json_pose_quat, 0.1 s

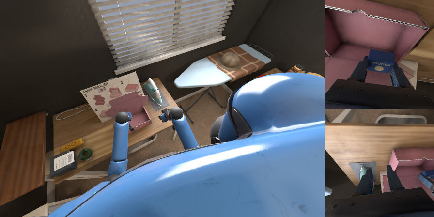R 415 -190 154, 49 12 -87, -23 97 0, 36. L 545 59 113, 50 1 -86, -2 100 0, 54. Base. Camera 91 -30 861, 46 -23 -86, -44 -90 0
{"right": {"position": [0.415, -0.190, 0.154], "rotation": [0.258, -0.111, 0.959, 0.031], "gripper": 0.036}, "left": {"position": [0.545, 0.059, 0.113], "rotation": [0.261, -0.010, 0.965, 0.004], "gripper": 0.054}, "base": [0.000, 0.000, 0.000]}

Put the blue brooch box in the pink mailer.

{"left": {"position": [0.544, 0.060, 0.091], "gripper": 0.044}}
